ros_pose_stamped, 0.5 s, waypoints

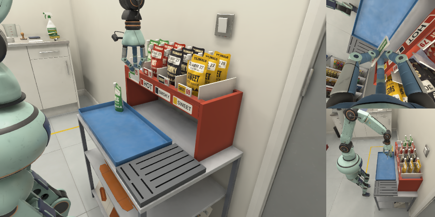R 447 -25 347, 0 -2 -100, 100 0 0, 1, tips 0 -11 145, 5 4 145, -6 4 145. Base. Camera 57 -773 571, 52 73 -44, 82 -58 2
pose: {position: {x: 0.4473, y: -0.0251, z: 0.3472}, orientation: {x: 0.708, y: 0.706, z: -0.009, w: 0.008}}
gripper: {position: 0.0005}
thumb: {thumb_x: 0.0000, thumb_y: -0.0115, thumb_z: 0.1454}
index: {index_x: 0.0049, index_y: 0.0040, index_z: 0.1454}
middle: {middle_x: -0.0059, middle_y: 0.0038, middle_z: 0.1452}
base: {forward: 0.0000, left: 0.0000, turn_left: 0.000}

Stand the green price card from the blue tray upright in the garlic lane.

pose: {position: {x: 0.5313, y: 0.1464, z: 0.3673}, orientation: {x: 0.706, y: 0.708, z: -0.019, w: 0.021}}
gripper: {position: 0.0113}
thumb: {thumb_x: 0.0000, thumb_y: 0.0055, thumb_z: 0.1354}
index: {index_x: -0.0161, index_y: -0.0091, index_z: 0.1284}
middle: {middle_x: 0.0138, middle_y: -0.0088, middle_z: 0.1299}
base: {forward: 0.0001, left: 0.0000, turn_left: 0.000}
